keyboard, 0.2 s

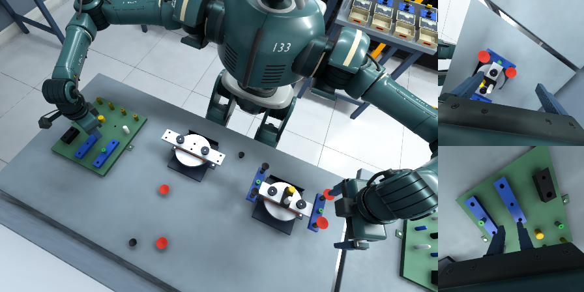R -379 689 395, 0 100 2, -76 -1 65, 26. L 310 540 97, 1 100 1, -11 1 -99, 110. Base. Camera 757, 5 89 46, 100 -6 0

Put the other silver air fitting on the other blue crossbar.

R> a24 r1 w41
